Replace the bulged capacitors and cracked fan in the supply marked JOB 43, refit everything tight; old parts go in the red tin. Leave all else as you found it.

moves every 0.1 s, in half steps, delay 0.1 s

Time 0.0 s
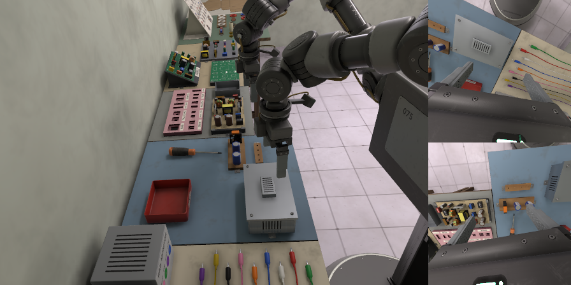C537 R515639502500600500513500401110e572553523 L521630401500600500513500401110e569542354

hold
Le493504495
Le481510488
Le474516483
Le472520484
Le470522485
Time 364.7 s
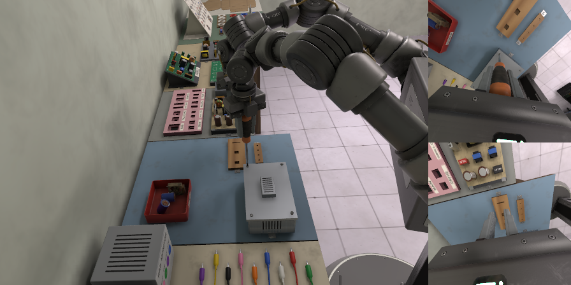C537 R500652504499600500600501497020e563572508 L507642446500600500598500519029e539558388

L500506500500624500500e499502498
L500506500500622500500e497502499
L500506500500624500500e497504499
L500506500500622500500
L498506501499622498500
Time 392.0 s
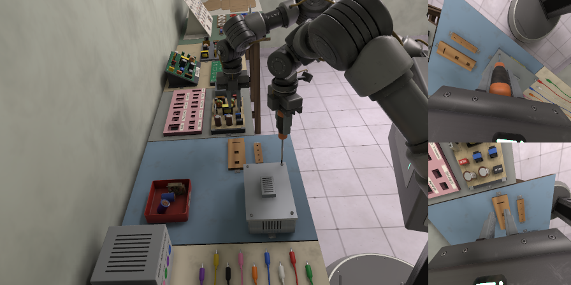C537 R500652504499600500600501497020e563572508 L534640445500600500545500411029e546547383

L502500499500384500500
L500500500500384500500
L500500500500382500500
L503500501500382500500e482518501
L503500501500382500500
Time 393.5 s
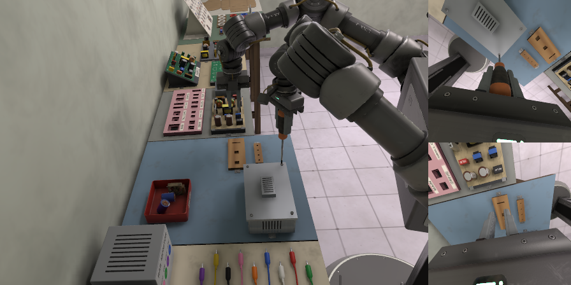C537 R500652504499600500600501497020e563572508 L534641445500600500438500578029e535559383

L500506500500430500500
L500510500500480500500
L500508500500542500500e506490499
L502506499500590500500e515480498
L502506499501616502500
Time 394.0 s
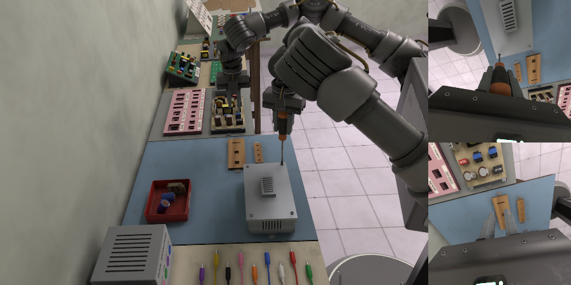C537 R500652504499600500600501497020e563572508 L534642445500600500422500563029e535558383

L502506499500622500500
L500506500498622501500
L500506500498622501500
L500506500500622500500
L499506498500622500500
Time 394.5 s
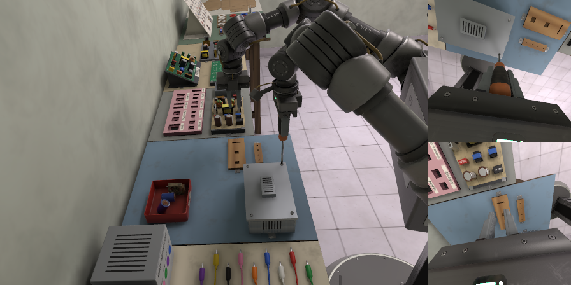C537 R500652504499600500600501497020e563572508 L534642445500600500519500598029e540553383

L499506498500622500500
L500506500501622502500
L500506500501622502500
L500506500501620502500e531478505
L500506500500620500500
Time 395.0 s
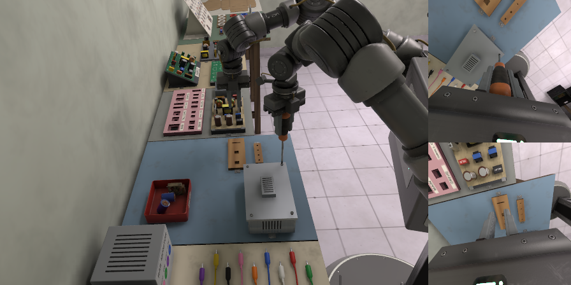C537 R500652504499600500600501497020e563572508 L534642445501600500596499530029e546548383

L500506500500622500500
L500506500500622500500e514494504
L500506500501622502500e503500501
L500506500500622500500e501500502
L497506499500622500500e498500501
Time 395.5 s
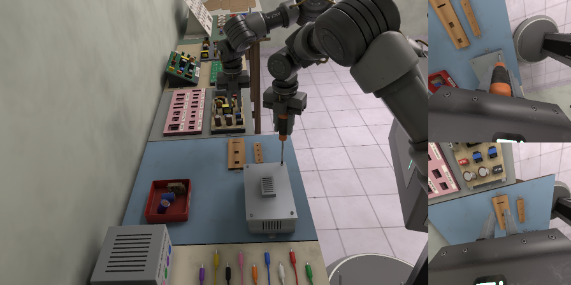C537 R500652504499600500600501497020e563572508 L534642445500600500571500430029e550546384

L498506501500622500500e500500500
L498506501500622500500
L498506501500620500500
L500506500500612500500
L500506500500574500500
